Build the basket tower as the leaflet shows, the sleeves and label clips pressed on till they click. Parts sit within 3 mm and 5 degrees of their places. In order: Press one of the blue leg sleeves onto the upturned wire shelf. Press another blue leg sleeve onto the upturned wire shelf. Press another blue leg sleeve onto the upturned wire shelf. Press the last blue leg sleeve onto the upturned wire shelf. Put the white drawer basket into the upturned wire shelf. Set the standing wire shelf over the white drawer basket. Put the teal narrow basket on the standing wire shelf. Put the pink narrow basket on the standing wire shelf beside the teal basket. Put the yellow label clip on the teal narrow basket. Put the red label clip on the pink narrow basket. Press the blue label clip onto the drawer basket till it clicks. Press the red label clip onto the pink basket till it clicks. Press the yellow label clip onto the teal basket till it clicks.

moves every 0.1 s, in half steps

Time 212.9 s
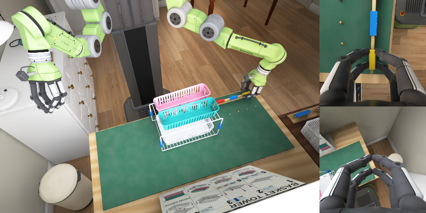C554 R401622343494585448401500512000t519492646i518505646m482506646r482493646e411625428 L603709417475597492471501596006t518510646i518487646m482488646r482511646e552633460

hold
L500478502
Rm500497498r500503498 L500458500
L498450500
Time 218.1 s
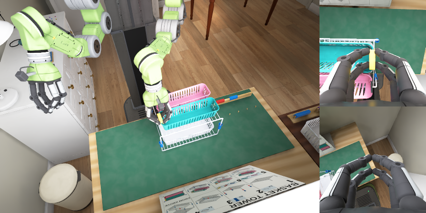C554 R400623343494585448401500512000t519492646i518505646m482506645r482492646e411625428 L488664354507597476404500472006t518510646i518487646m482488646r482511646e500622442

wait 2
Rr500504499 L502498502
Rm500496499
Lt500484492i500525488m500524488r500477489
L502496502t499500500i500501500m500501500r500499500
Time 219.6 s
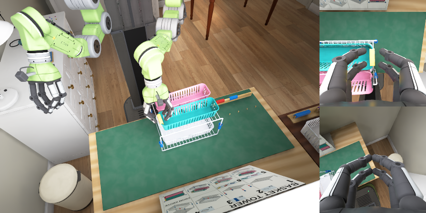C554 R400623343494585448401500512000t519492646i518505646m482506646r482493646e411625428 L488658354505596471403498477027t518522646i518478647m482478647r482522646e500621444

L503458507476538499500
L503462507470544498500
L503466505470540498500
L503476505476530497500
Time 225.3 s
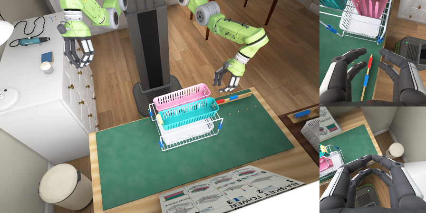C554 R417617389494585447401500512000t519492646i518505646m482505646r482492646e427620474 L561682406454587480457498590027t518522646i518478646m482478647r482522646e551631486

L512594503495528505500
L508570502495520503500
L504536501496510499500
L500512502498504498500
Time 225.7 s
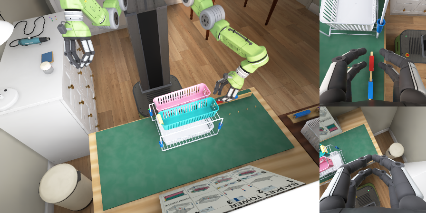C554 R417617389494585448401500512000t519492646i518505646m482505646r482492646e427620474 L563698406449584485471499596027t518522646i518478646m482478647r482522646e556632481

hold
hold
hold
L500498502
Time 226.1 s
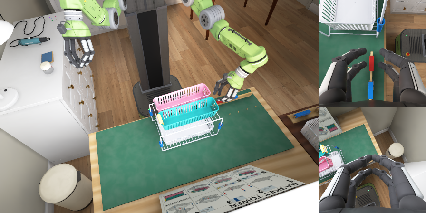C554 R417617389494585447401500512000t519492646i518505646m482505646r482492646e427620474 L563698406449585485472500596027t518522646i518478646m482478647r482522646e555632481

L500506500
L498520500
L496530499
L498530500
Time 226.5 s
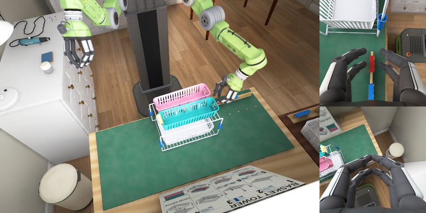C554 R417617389494585448401500512000t519492646i518505646m482505646r482492646e427620474 L563702406449585485472500596027t518522646i518478646m482478647r482522646e556633480

L500524500
L500516502
L500510502t500496500i500505500m500505500r500496500
L500506502
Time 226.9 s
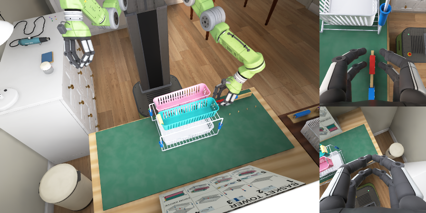C554 R417617389494585448401500512000t519492646i518505646m482505646r482492646e427620474 L563706406449585485472500596026t518521646i518479646m482479647r482521646e556633480

L500502502t500496500i500505500m500505500r500496500
Lt500496500i500505500m500505500r500496500
Lt500496500i500505500m500505500r500496500
Lt500496500i500505500m500505500r500496500
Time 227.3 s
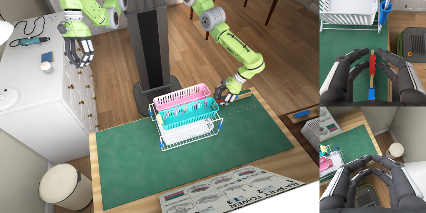C554 R417617389494585448401500512000t519492646i518505646m482505646r482492646e427620474 L563706406449585485472500596014t518515646i518485647m482485647r482516646e556634479

Lt500496500i500505500m500505500r500495500
Lt500496500i500505500m500501500r500495500
Lt500496500i500505500r500501500
Lt500496500i500505500r500501499
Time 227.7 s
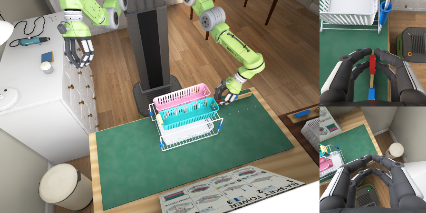C554 R417617389494585448401500512000t519492646i518505646m482505646r482492646e427620474 L563706406449585485472500596003t518510646i518491647m482486647r482514647e556634479

Lt500496500i500505500
Lt500496500
Lt500497498i500506497m500507497r500494498
Lt500484491i500524485m500526487r500475488
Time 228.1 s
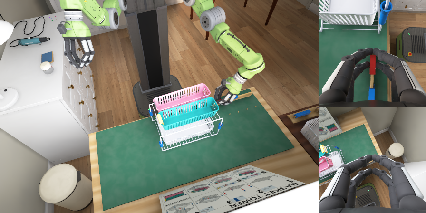C554 R417617389494585448401500512000t519492646i518505646m482505646r482492646e427620474 L563706406449585485472500596000t518507646i518495646m482488646r482513646e556634479

Lt500489494i500518490m500519491r500482492
Lt500497498i500506497m500508497r500494498
Lt500500499i500502499m500505499r500497500
Lr500497499
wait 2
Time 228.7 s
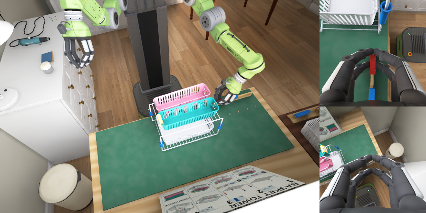C554 R417617389494585448401500512000t519492646i518505646m482505646r482492646e427620474 L563706406449585485472500596000t518508645i518495646m482488647r482514646e556634479

L497480503
L497460503
L497450503
L498446502500496502500
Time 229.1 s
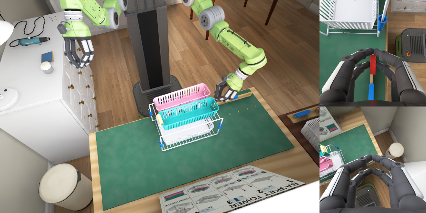C554 R417617389494585448401500512000t519492646i518505646m482505646r482492646e427620474 L563699406450585485471500596000t518508645i518495646m482488647r482514646e555633481

L492434498500486502500e488500516
L486418497500476500500t500498500
L480400496500468500500
L478390495500462502500
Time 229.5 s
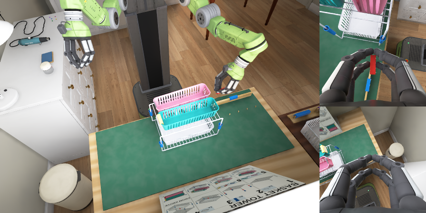C554 R417617389494585448401500512000t519492646i518505646m482505646r482492646e427620474 L560681405454585475454501589000t518508646i518495646m482488647r482514646e551633486

L477386495500460502500
L475386495502460502500
L468388489502458502500
L458396485500454500500
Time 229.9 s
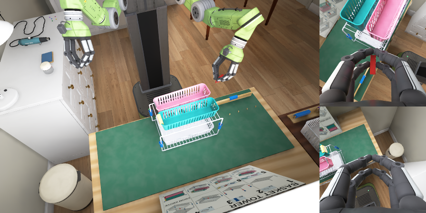C554 R417617389494585448401500512000t519492646i518505646m482505646r482492646e427620474 L554658402463585462429500571000t518508646i518495646m482488647r482514646e546628492

L436414476500450500500e459488510
L417436468500450502500e453496502
L400462460500452502500t500497499i500504499e447502497
L395482457500456500500e447502491
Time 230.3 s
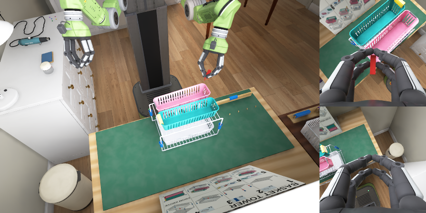C554 R417617389494585448401500512000t519492646i518505646m482505646r482492646e427620474 L537646395478585452409500542000t518508646i518495646m482488647r482514646e536626493

L393494456500458500500e446502486
L393496454500458502500i500504498e445498480
L393498456500458502500e444492474
L393500456498458500500e440486467
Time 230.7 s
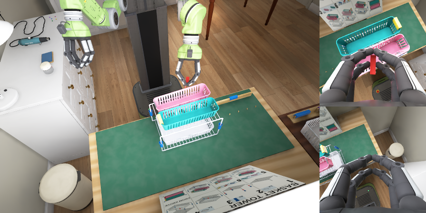C554 R417617389494585448401500512000t519492646i518505646m482505646r482492646e427620474 L515646385493585448401500513000t518508646i518495646m482488647r482514646e524625488

L393500456498460500500t500498499e437478460
L391504456500458500500i500503498e434472455
L393510454500458500500e429466450
L401520458498460500500e429462450
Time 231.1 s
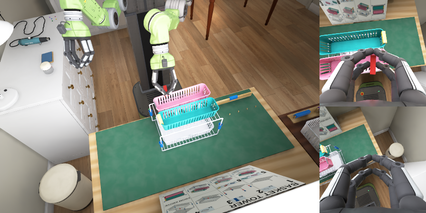C554 R416617389494585447401500512000t519492646i518505646m482505646r482492646e427620474 L493647375509585448402500483000t518508646i518495646m482488647r482514646e511619479

L423532467498468500500e443472461
L449540481498478502500e461486473
L477530493500488502500e483498486
Le495500495
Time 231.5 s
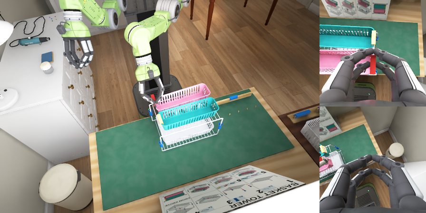C554 R416618389494585448401500512000t519492646i518505646m482505646r482492646e427620474 L483654371517585450405500469000t518508646i518495646m482488647r482514646e502615473

Li500504499
hold
hold
hold
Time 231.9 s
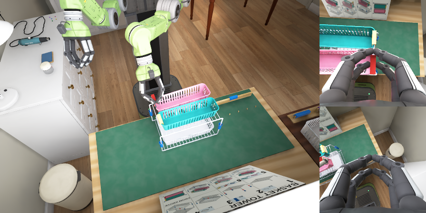C554 R416617389494585448401500512000t519492646i518505646m482505646r482492646e427620474 L484654371516585450405500469000t518508646i518495646m482488647r482514646e502615473

L502506498
L502514498502498500500
L504518501
L505518503
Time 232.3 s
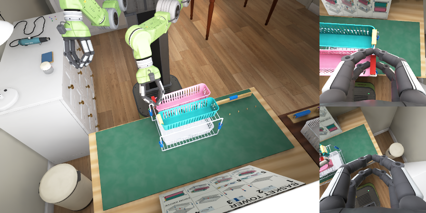C554 R416617389494585448401500512000t519492646i518505646m482505646r482492646e427620474 L484657370517585451405500468000t518508646i518495646m482488647r482514646e502616472

L505520503
L503520503
L502520502
L501518504
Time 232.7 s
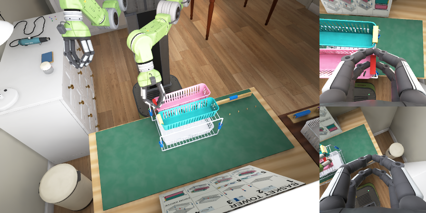C554 R416617389494585448401500512000t519492646i518505646m482505646r482492646e427620474 L484662370517585451405500468000t518508646i518495646m482488647r482514646e502618473

L502510502
hold
Lm500505498
hold
hold
hold
L501498504
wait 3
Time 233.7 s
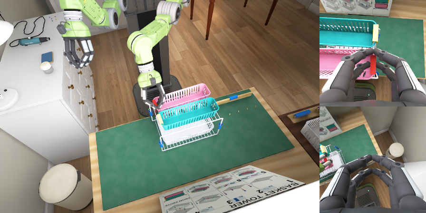C554 R416617389494585448401500512000t519492646i518505646m482505646r482492646e427620474 L484662370517585451405500468000t518508646i518495646m482488647r482514646e502618473

L502496502t500499500i500502499m500503498r500496499
Lt500505500i500495500m500498499r500501500
Lt500512500i500486500m500492499r500506500
Lt500513500i500484500m500491500r500508500
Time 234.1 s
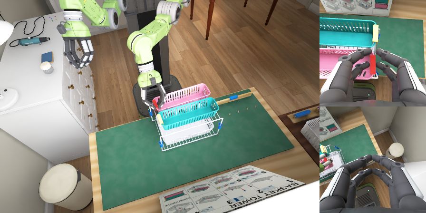C554 R416617389494585448401500512000t519492646i518505646m482505646r482492646e427620474 L484662370517585451405500468012t518516646i518487646m482484646r482517646e502618473

Lm500492501
hold
L503492503
L505466505500502500500
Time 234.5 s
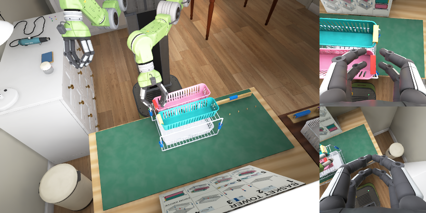C554 R416617389494585448401500512000t519492646i518505646m482505646r482492646e427620474 L484661370517585451405500468027t518522646i518478646m482478647r482522646e502618473

L512438511500508500500
L533424528502522500500
L557428547502536500500
L579450562500544500500
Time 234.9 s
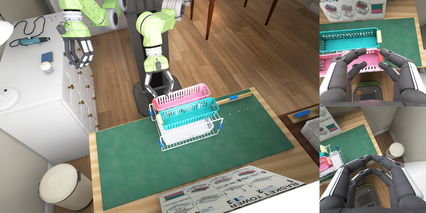C554 R416618389494585448401500511000t519492646i518505646m482505646r482492646e427620474 L492647377507585448401500486027t518522646i518478646m482478647r482522646e508617478

Re500498498 L586476568500546500500e563542559
L579494562500540500500
L561498550498530500500
L534502530500516500500
